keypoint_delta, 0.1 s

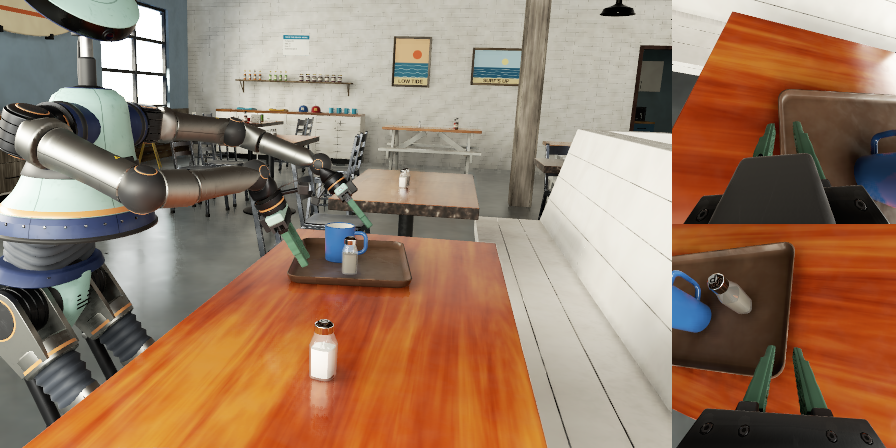R -63 370 1392, 49 85 19, -4 24 -97, 26. L 108 368 1802, 65 73 -21, -4 -24 -97, 25. Camera 439, 1 20 98, 100 -3 0

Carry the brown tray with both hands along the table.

R484462496500502499500502499 L483463497499501501499501501
